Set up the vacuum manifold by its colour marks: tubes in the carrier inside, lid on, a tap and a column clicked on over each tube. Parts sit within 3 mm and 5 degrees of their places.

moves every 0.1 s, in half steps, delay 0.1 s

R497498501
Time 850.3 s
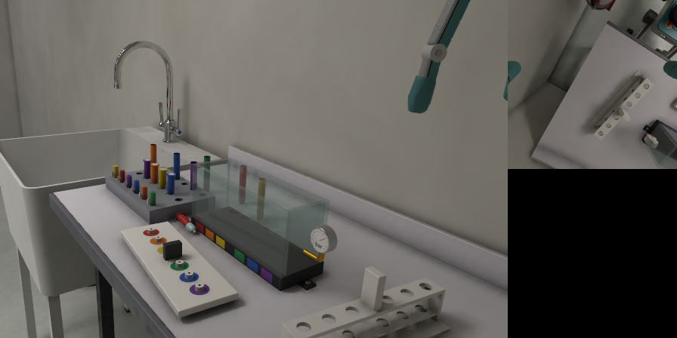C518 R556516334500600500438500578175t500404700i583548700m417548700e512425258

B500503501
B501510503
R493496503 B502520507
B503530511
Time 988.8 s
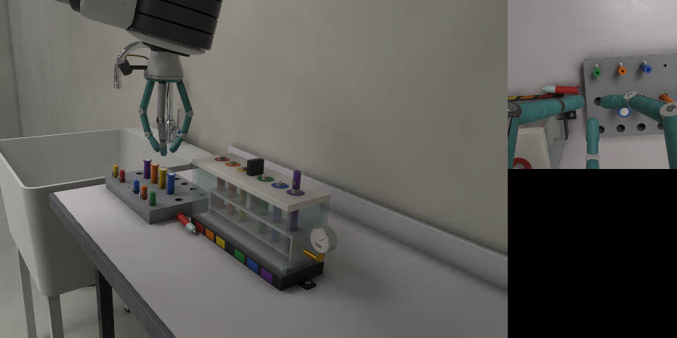C518 R453568474499600500493500600021t500483700i515509699m485509699e476499383

R407568570
R417574563500498500500e473546575
R438570545
R460558527
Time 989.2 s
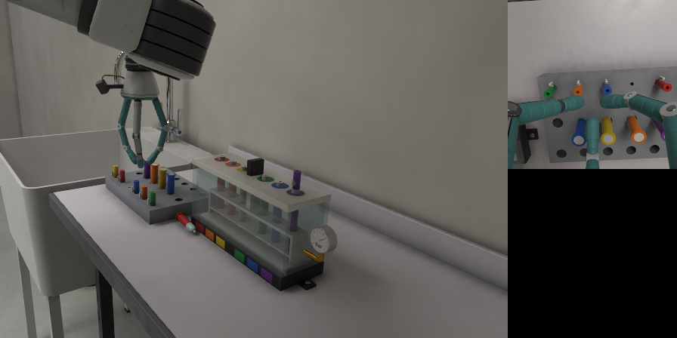C518 R439580486500600500491500600021t500483700i515509699m485509699e471508399

R480538510
R490516504501500499500
hold
hold
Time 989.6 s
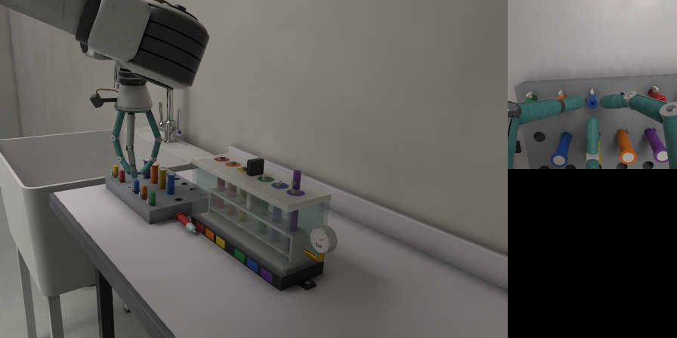C518 R435587488500600500491500600021t500483700i515509699m485509699e469512403

hold
R499498499
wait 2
R500498497
hold
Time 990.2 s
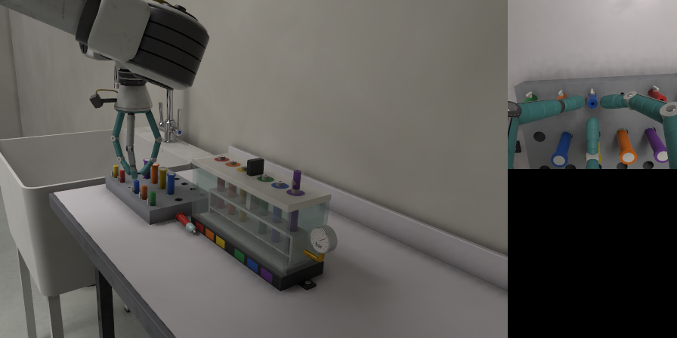C518 R435587488500600500491500600021t500483700i515509699m485509699e469512403

R499498499
hold
hold
R496506501
R497512500
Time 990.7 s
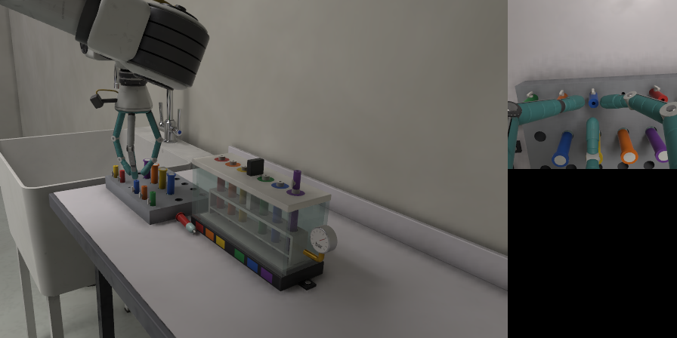C518 R436587488500600500491500600021t500483700i515509699m485509699e469512403

R497522500
R497526500
R497526500
R497520500
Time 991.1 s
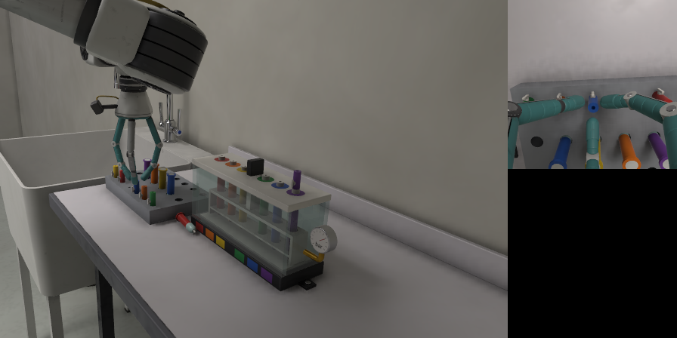C518 R436591488500600500491500600021t500483700i515509699m485509699e468513403

R497512500
R497506500
hold
Rt500504499i499499500m502499500
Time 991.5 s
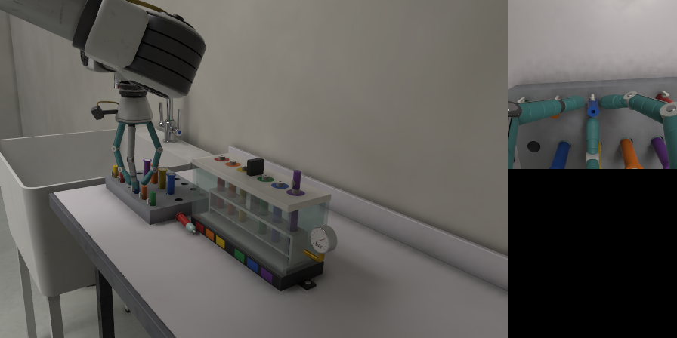C518 R436593488500600500491500600021t500483700i515509699m485509699e468514402

Rt500506499i497498500m504497500
Rt500505500
Rt500504500i497498500m504497500
Ri497498500m503498500
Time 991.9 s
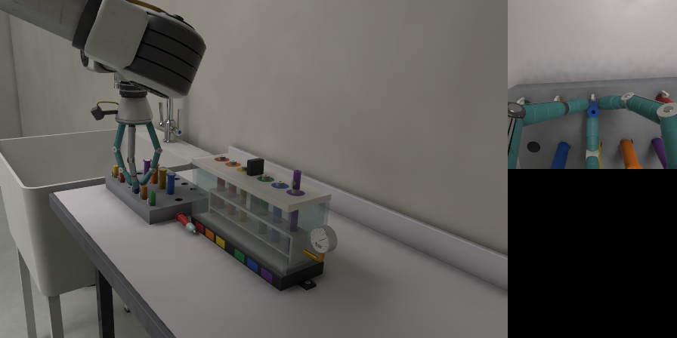C518 R436593488500600500491500600012t500489699i512507699m489506699e468515402

Ri497498500
Rt500502499i497499499m503498499
Rt500508497i491495496m510494496
Rt500514495i484491493m517490492
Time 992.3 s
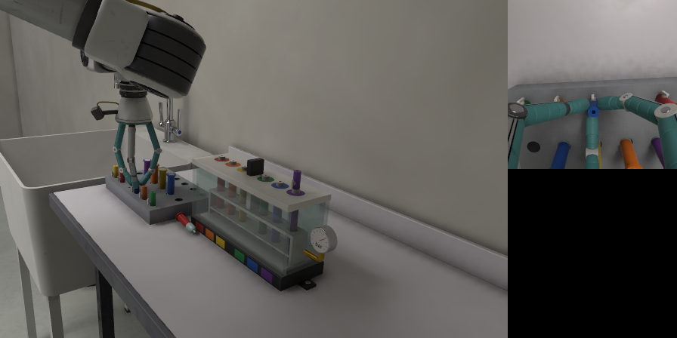C518 R436593488500600500491500600009t500490699i511506699m490505700e468515402

Rt500514494i482490492m519490491
R497492500t500513495
R499468499i482489492
R502438496
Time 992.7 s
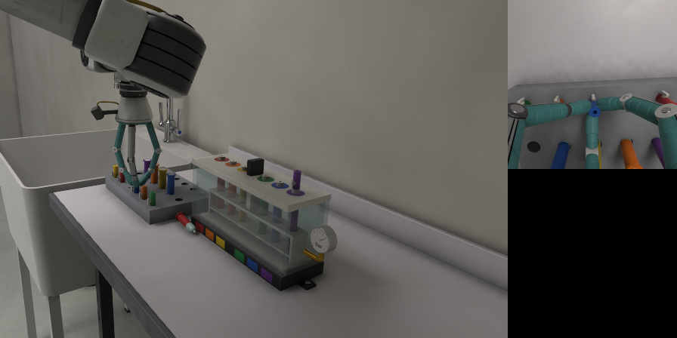C518 R436593488500600500491500600006t500492698i510506699m492504699e468514402

R518410484
R536394471
R556394455
R571400445e531436430
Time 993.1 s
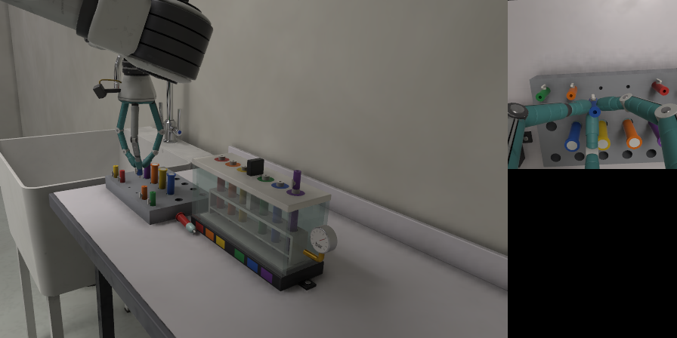C518 R440579485500600501491499600006t500492698i510506699m492504699e471509400

R580412437e527438419
R586418431
R590426430
R593432427
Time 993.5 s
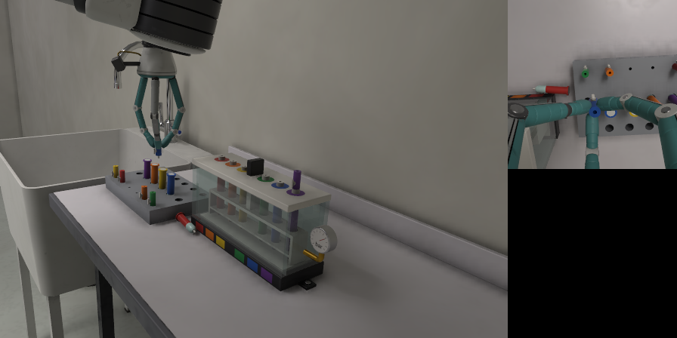C518 R453564475500600501491499600006t500492698i510506699m492504699e475499387

R595438426t500511496m518492492
R598444423
R599448422
R601454421
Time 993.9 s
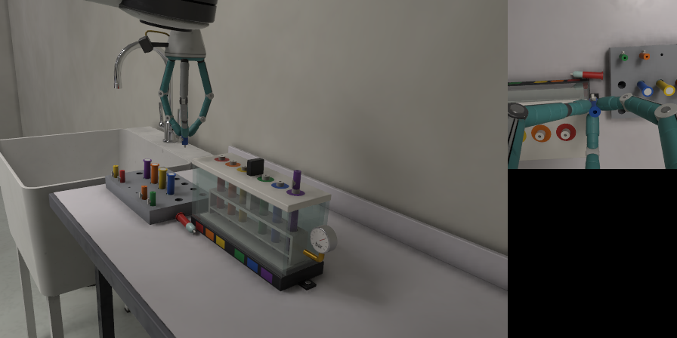C518 R470554462500600501491499600006t500492698i510506699m492505699e476492373

R601460421
R602464419499498499500
R604470418e487470434
R604476418
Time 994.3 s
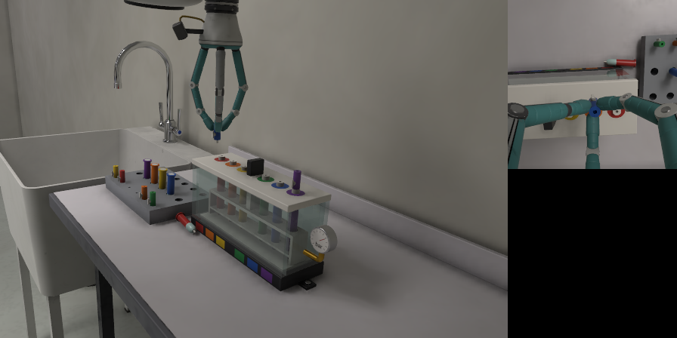C518 R488548449500600500491500600006t500492698i511506699m492505699e475487360

R605486417
R602502419
R595524426
R582544435
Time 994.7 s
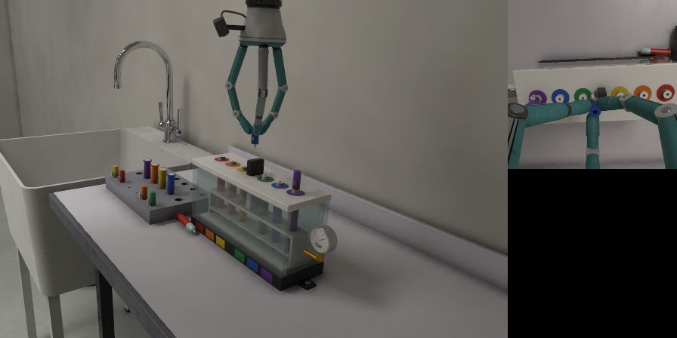C518 R506547436500600500490500600006t500492698i511506699m492505699e473484351

R555554454
R530550473
R510534491500500500500i481490491
R500516497
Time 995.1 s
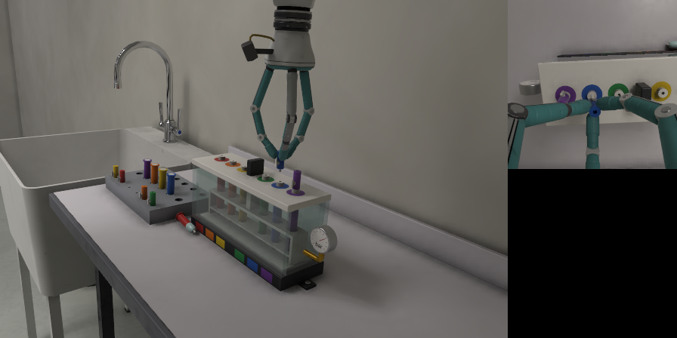C518 R515556428500600500490500600006t500492698i511506699m492505699e471484347

hold
hold
hold
hold
hold
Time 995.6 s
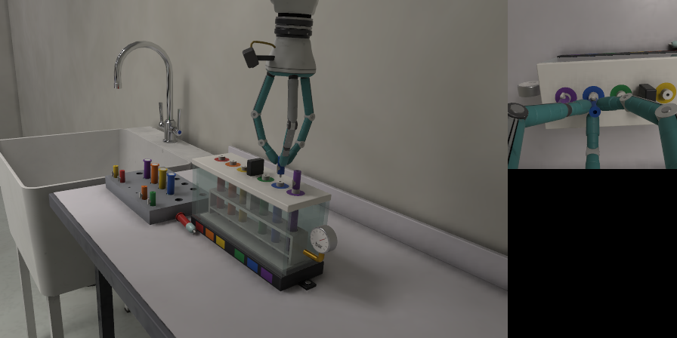C518 R516557428500600500490500600006t500492698i510506699m492505699e471485347

R496496501
R494496503
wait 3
R497496500t500510497i480489491
hold
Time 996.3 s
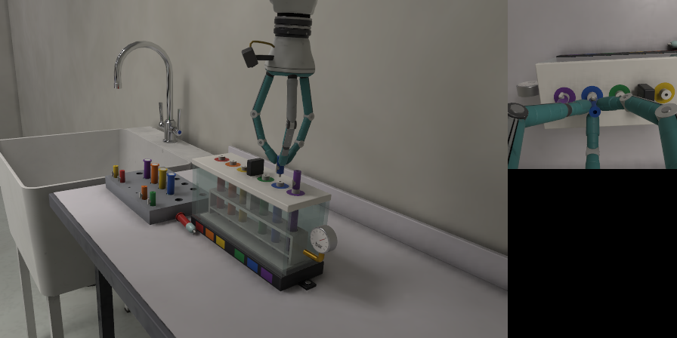C518 R515557428500600500490500600006t500492698i510506699m492505699e471485347

hold
R497496497503504500500
R499498496506510500500
R500500494508512500500
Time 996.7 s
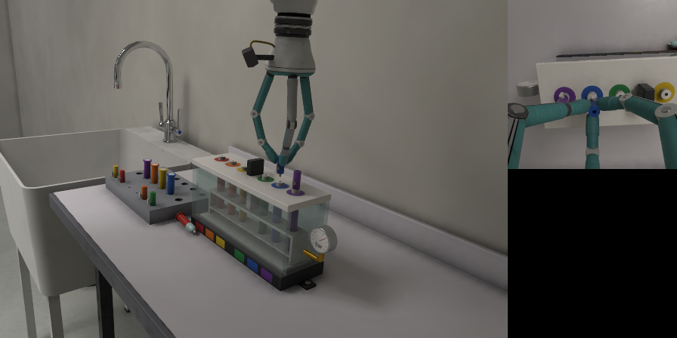C518 R515557428500600500491500600006t500492698i510506699m492505699e471485347

R499502496507510502500
R497506497
R496510498
R497514500
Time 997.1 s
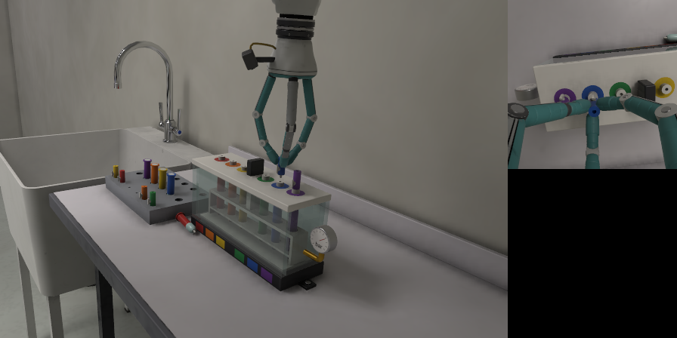C518 R516557428499600504496496600006t500492698i510506699m492505699e471484345

R497514500
R497510500
hold
hold
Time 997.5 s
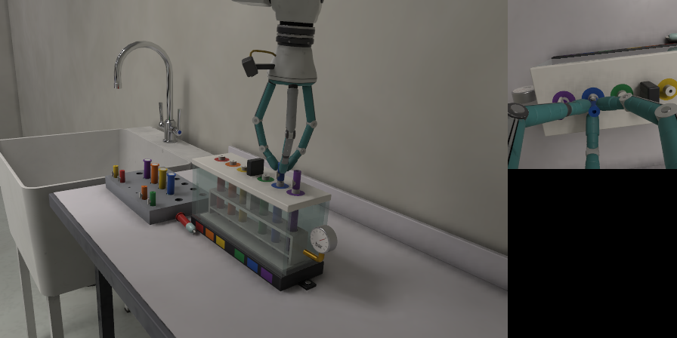C518 R516560428499600504497496600006t500492698i510506699m492505699e471485345

hold
R496500501497500500500
R496502501494498500500
R496508501
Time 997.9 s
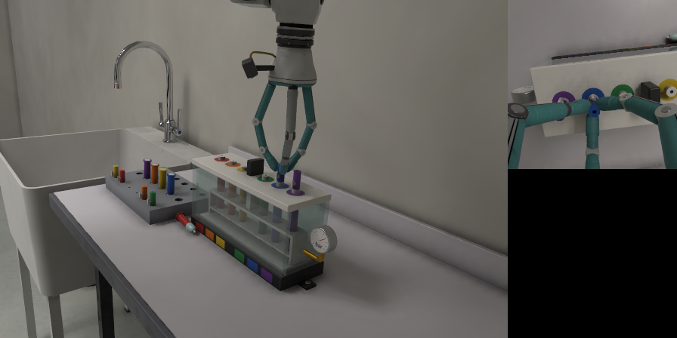C518 R516561428499600504497496600006t500492698i510506698m492505698e471485345

R496516501
R497522500
R496528498
R497530500
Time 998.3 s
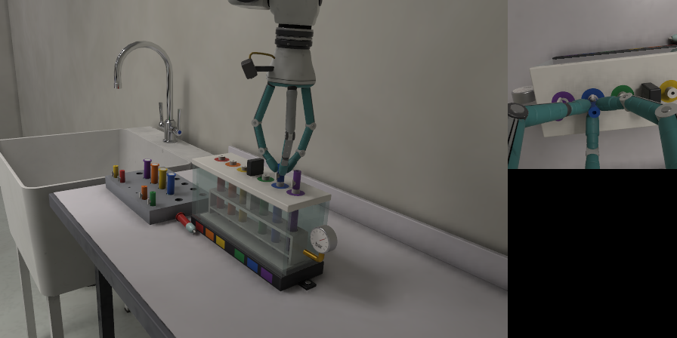C518 R516561428499600502496498600006t500491698i510505698m492505698e471486346

R497528500t500514495i483491493m517490493
R497516500
R496504498499500501500
R496496498
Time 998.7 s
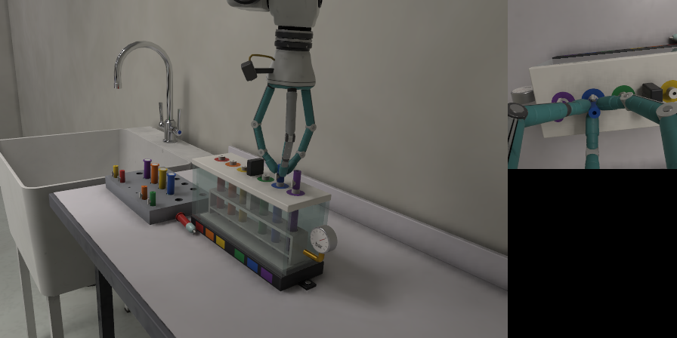C518 R516562428499600502496498600006t500492698i511505698m492504698e471486347

R496492498
R496492498
R494492500
R494492500
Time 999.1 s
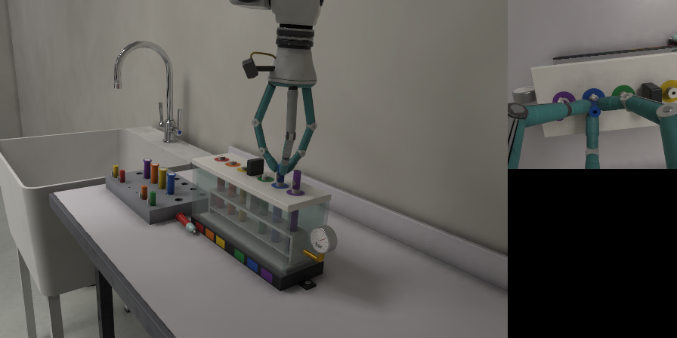C518 R516561428499600502496498600006t500492698i511506698m493504698e471486346

hold
R497492500
R497492500i482489493
hold
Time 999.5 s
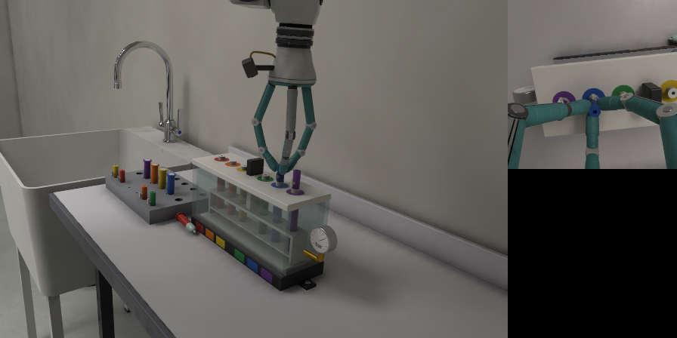C518 R516561428499600502496498600006t500492698i511506698m493504698e471486346

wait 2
Rt500506498i491494497m509495497
R497498500t500501500i499500500m501500500
Rt500499500i501501500m499500500
Rt500499500i501501500m499500500
R494492500t500498499i501501499m498501499
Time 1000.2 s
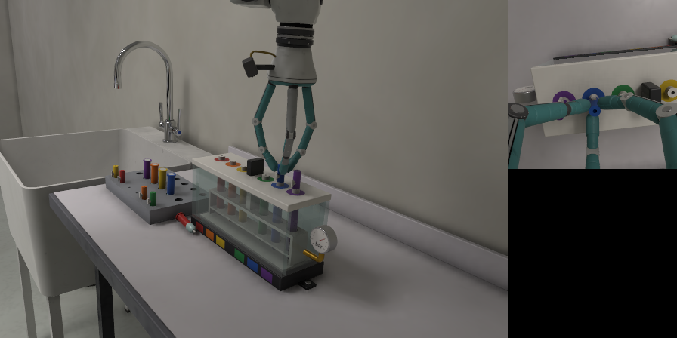C518 R516561428499600502496498600009t500491699i512507699m492505699e471486346

R494488500t500498499i502501499m498501499
R491474502t500493500i504503500m495503500
R483462508t500495501i503502501
R458458524500496500500t500496501i500500501m497502501
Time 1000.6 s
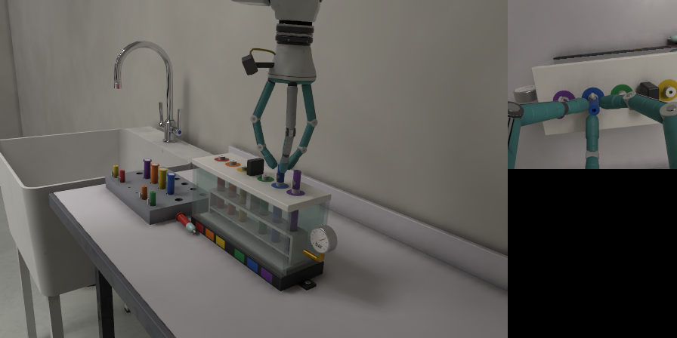C518 R516559428499600502496498600016t500487698i515508698m488507698e471485346

R431464543500492500500
R405474558499490499500e509496522
R390484569499488499500
R384494574499488499500
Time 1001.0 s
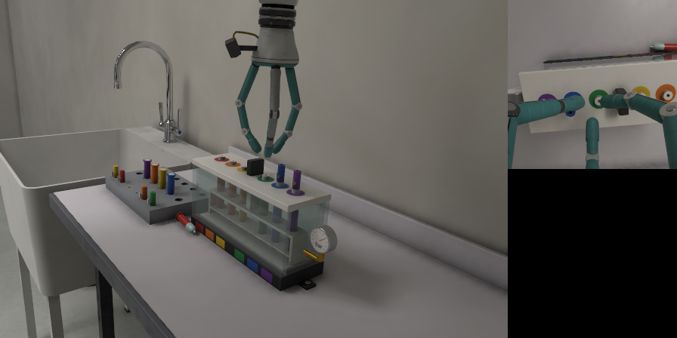C518 R507553434499600502493498600021t500483699i515509699m485509699e472485348

R381504574500488500500
R381514574499486501500
R383520573499486501500
R383528573500488500500
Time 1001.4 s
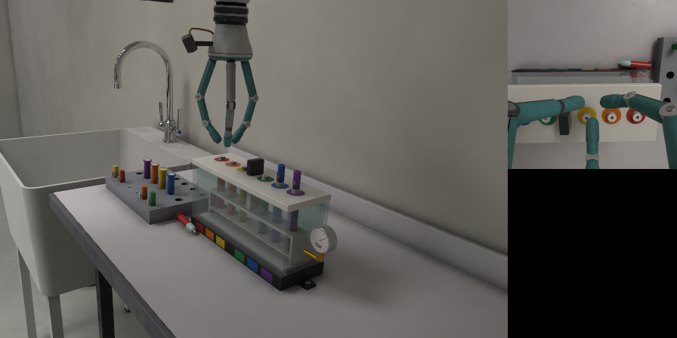C518 R488554446500600501486499599021t500483699i515508699m485509699e474487355

R386534570500488500500
R387544569500488500500
R393554566500488500500e504534571
R399568564500490500500e500542569
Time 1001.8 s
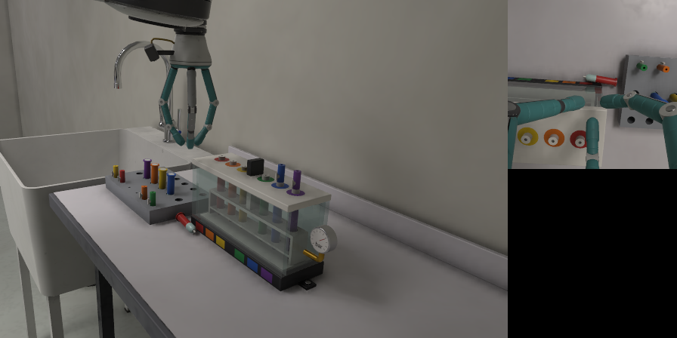C518 R469560458500600500478500598021t500483699i515508699m485509699e476492367

R409580557500490500500
R422594545500492500500
R440600535500494500500
R461590522
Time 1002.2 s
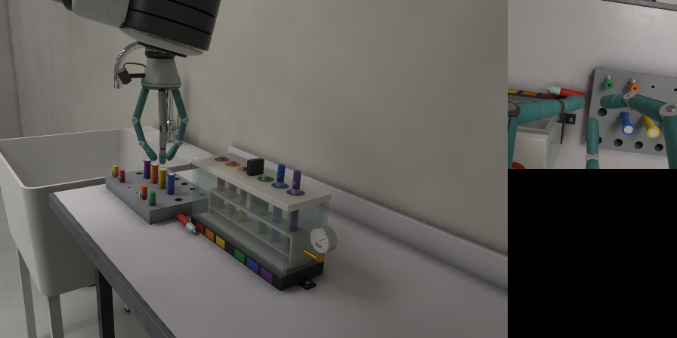C518 R454572468500600500473500596021t500483699i515508699m485509699e475500379

R478572511
R490542504
hold
R497504500
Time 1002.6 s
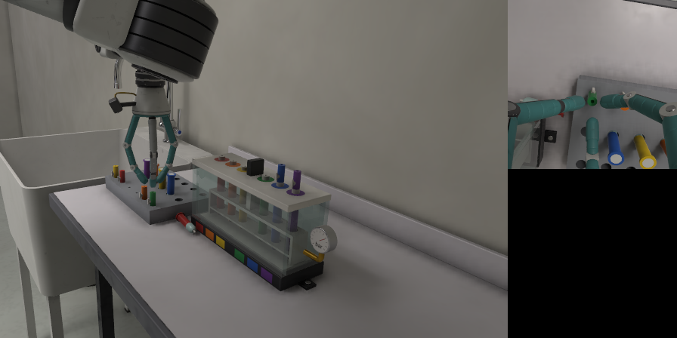C518 R449585471500600499471501596021t500483699i515508699m485509699e473507383

hold
hold
hold
R497504500
R497512500
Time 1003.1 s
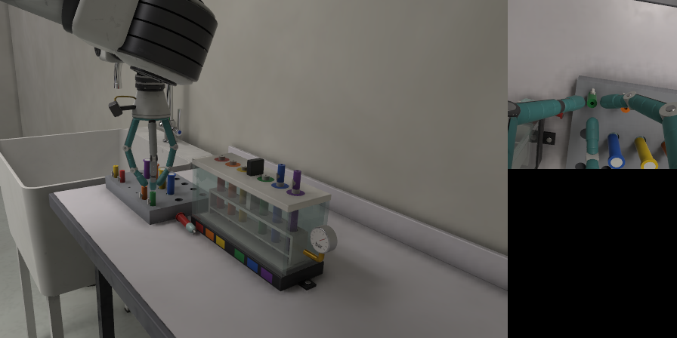C518 R449587471500600500471500596021t500483699i515508699m485509699e473507383

R497520500
R499526499
R499526499
R497522500
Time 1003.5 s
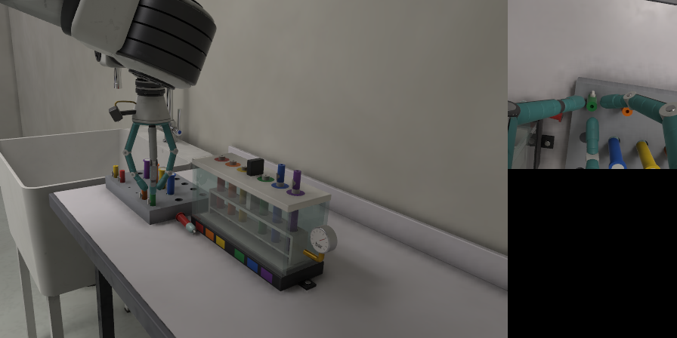C518 R449589471500600500471500596021t500483699i515508699m485509699e473509383

R497514500
hold
hold
Rt500501500i498499500m502499500
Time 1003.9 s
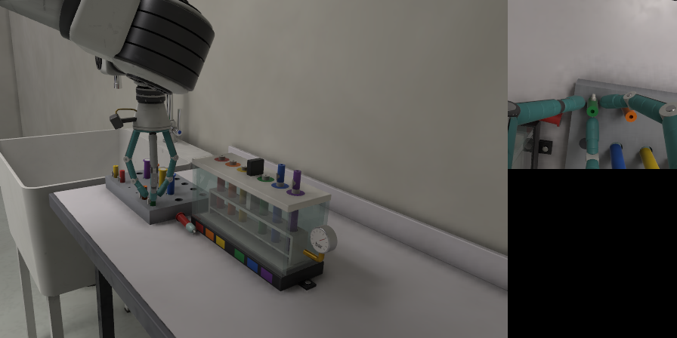C518 R449593471500600500471500596021t500483699i515508699m485509699e472510383

Rt500504500i496498500m503498500
Ri496498500m503498500
Rt500504500i496498500m503498500
Rt500504500i496498500m504498500
Rt500500501i499499500m501500500
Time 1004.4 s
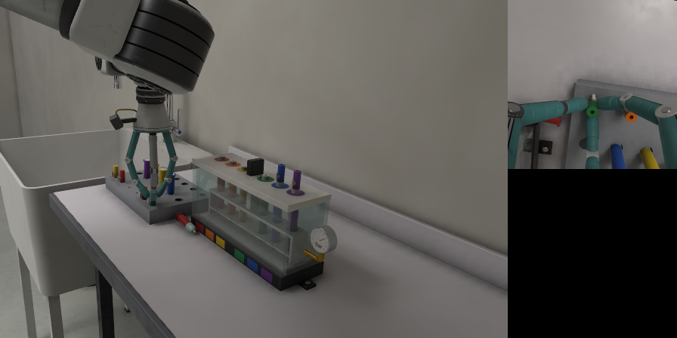C518 R449593471500600500471500596012t500487699i511506699m489506699e472510383

Rt500505498i492495497m507496497
Rt500511495i485491493m514492493
R497494500t500514494i482490491m517490492
R499468499i483490492
